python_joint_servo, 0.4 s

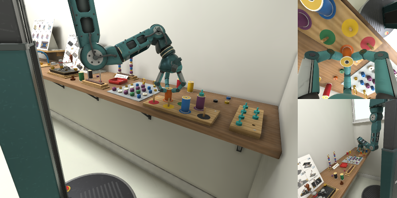R joints 0 -1 116 -31 -89 -133, 401 -59 53, 0 0 -100, -58 81 0, 26, tips 0 -22 135, 17 10 135, -19 11 136. Torso joints 715. Base. Camera 12 -619 278, 43 83 -36, 89 -46 3
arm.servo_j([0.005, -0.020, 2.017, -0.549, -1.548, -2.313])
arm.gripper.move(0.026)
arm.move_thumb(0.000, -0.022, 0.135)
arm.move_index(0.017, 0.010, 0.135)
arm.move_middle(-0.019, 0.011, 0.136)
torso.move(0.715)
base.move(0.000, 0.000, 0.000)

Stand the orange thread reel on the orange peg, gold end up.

arm.servo_j([0.005, -0.020, 2.022, -0.549, -1.551, -2.315])
arm.gripper.move(0.030)
arm.move_thumb(0.000, -0.025, 0.136)
arm.move_index(0.020, 0.011, 0.136)
arm.move_middle(-0.020, 0.012, 0.136)
